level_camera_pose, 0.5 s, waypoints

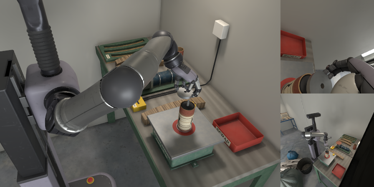R 162 511 627, 0 100 0, 89 0 -46, 49, tips 12 7 105, 20 68 105, 5 68 105, -8 34 49. Base. Camera 803, 0 64 77, 100 0 0
R540628407500600500589500454049t500500500i500500500m500500500r500500500 B500500500

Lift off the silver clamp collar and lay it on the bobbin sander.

R520641415500600500581500441034t501517498i499492499m500493498r500501499
